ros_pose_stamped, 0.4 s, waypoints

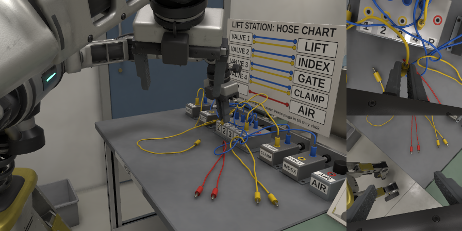R 358 -206 317, 10 51 -85, 96 -28 -5, 100. L 560 217 103, 19 7 -98, 35 -94 0, 12. Base. Camera 287 -673 431, 12 94 -33, 99 -12 0
right_pose: {position: {x: 0.3580, y: -0.2058, z: 0.3173}, orientation: {x: -0.774, y: -0.572, z: -0.201, w: 0.183}}
right_gripper: {position: 0.1000}
left_pose: {position: {x: 0.5598, y: 0.2173, z: 0.1028}, orientation: {x: -0.979, y: -0.177, z: -0.100, w: 0.016}}
left_gripper: {position: 0.0118}
base: {forward: 0.0000, left: 0.0000, turn_left: 0.000}

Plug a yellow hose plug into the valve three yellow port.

right_pose: {position: {x: 0.3579, y: -0.2059, z: 0.3180}, orientation: {x: -0.774, y: -0.572, z: -0.201, w: 0.183}}
left_pose: {position: {x: 0.5772, y: 0.2353, z: 0.1528}, orientation: {x: -0.950, y: -0.131, z: -0.280, w: 0.026}}
left_gripper: {position: 0.0003}
